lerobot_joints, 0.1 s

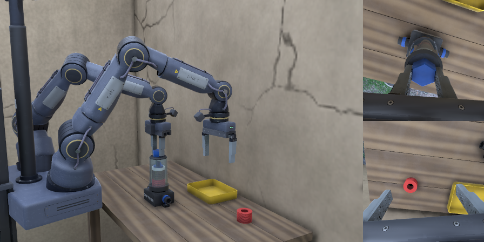R joints 22 24 -7 81 -16 67 -23, 452 -469 238, 0 0 -100, 0 100 0, 110. L joints 107 -68 133 70 31 71 -151, 411 -183 204, 0 1 -100, -1 -100 -1, 37. Torso joints 559. Base. Camera -491 -1358 589, 65 74 -18, 75 -66 -1
{"right_j1.pos": 21.7, "right_j2.pos": 23.5, "right_j3.pos": -7.4, "right_j4.pos": 80.6, "right_j5.pos": -16.0, "right_j6.pos": 67.2, "right_j7.pos": -23.1, "right_grip.pos": 100, "left_j1.pos": 107.1, "left_j2.pos": -68.3, "left_j3.pos": 132.7, "left_j4.pos": 70.0, "left_j5.pos": 30.5, "left_j6.pos": 71.1, "left_j7.pos": -151.0, "left_grip.pos": 34, "t1.pos": 559.2, "forward.pos": 0.0, "left.pos": 0.0, "turn_left.pos": 0.0}

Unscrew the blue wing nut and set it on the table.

{"right_j1.pos": 21.7, "right_j2.pos": 23.5, "right_j3.pos": -7.4, "right_j4.pos": 80.6, "right_j5.pos": -16.0, "right_j6.pos": 67.2, "right_j7.pos": -23.1, "right_grip.pos": 100, "left_j1.pos": 106.6, "left_j2.pos": -68.6, "left_j3.pos": 131.6, "left_j4.pos": 70.4, "left_j5.pos": 32.1, "left_j6.pos": 71.1, "left_j7.pos": -145.9, "left_grip.pos": 27, "t1.pos": 559.2, "forward.pos": 0.0, "left.pos": 0.1, "turn_left.pos": 0.0}
